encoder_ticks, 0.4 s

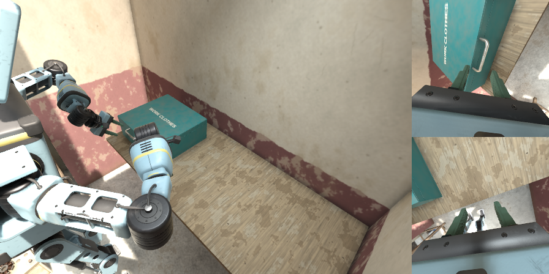R joints 95 62 -89 126 -103 86 -108, 393 -274 244, 20 -3 -98, -14 -99 0, 61. L joints 96 37 -112 136 32 -88 20, 393 139 199, 66 2 -75, -75 -3 -66, 48. Torso joints 517. Base. Camera 99 -784 924, 53 52 -66, 71 -70 2
3127,2751,1036,3477,875,3024,820,61,3140,2469,779,3599,2415,1047,2272,48,517,0,0,2048

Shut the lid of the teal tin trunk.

3128,2752,1036,3478,876,3025,820,61,3218,2488,872,3598,2680,1041,2243,70,517,0,0,2048
